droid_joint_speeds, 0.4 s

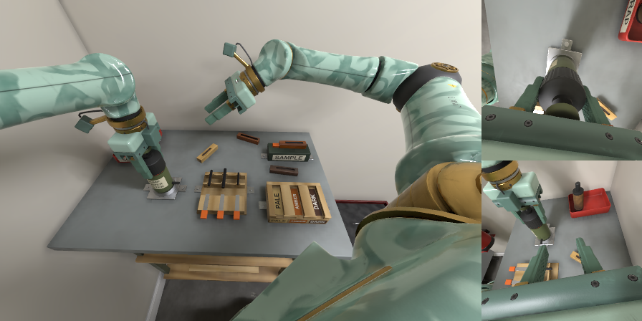R joints 99 72 -85 109 -74 53 -50, 539 -231 192, 38 72 -58, 88 -47 -1, 47. L joints 118 -5 -113 64 145 -92 138, 539 -48 112, -1 0 -100, 75 -67 -1, 59. Torso joints 266. Base. Head -37 47. Camera 160 -48 451, 55 -41 -73, -60 -80 0

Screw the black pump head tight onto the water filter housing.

[0.00, 0.00, 0.00, 0.00, 0.00, 0.00, 0.00, 0.58, -0.08, 0.03, 0.14, -0.01, -0.10, -0.11, -0.51, 0.56, 0.000, 0.000, 0.000, 0.000, 0.00, 0.00]
